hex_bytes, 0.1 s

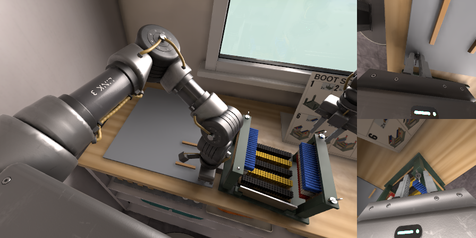R 464 446 323, 1 100 0, 63 0 -77, 36. L 98 606 249, 0 100 0, 29 0 96, 14. Base. Camera 629, 0 76 66, 100 0 0

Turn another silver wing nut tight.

7AF7B5802800801755ACB800800800800800800FFF800800800
